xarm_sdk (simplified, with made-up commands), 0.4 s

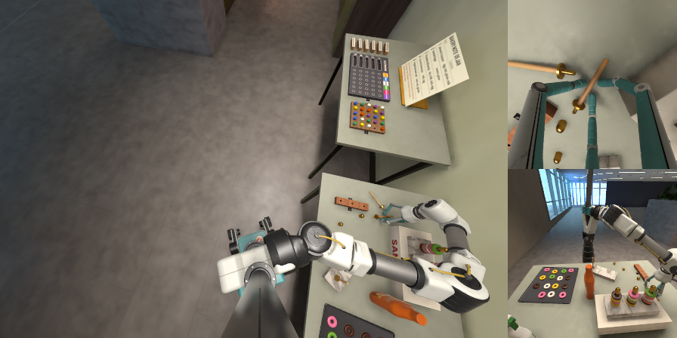R -2 -780 16, 1 6 -100, -96 27 0, 23, tips 0 -18 199, 15 9 199, -16 9 200. Base. Camera 124 -29 1039, 35 -10 -93, -29 -96 -1
arm.set_servo_cartesian([-2.0, -780.5, 16.3, 179.8, 3.5, -105.4])
arm.set_gripper_position(113)
arm.move_thumb(0.0, -17.9, 199.1)
arm.move_index(15.5, 9.0, 198.9)
arm.move_middle(-15.8, 9.1, 199.5)
base.move(0.0, 0.0, 0.0)

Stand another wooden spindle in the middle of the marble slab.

arm.set_servo_cartesian([-2.0, -780.5, 15.7, 179.8, 3.5, -105.4])
arm.set_gripper_position(83)
arm.move_thumb(0.0, -7.9, 200.1)
arm.move_index(15.7, 9.2, 198.9)
arm.move_middle(-15.4, 8.7, 199.2)
base.move(0.0, 0.1, 0.0)
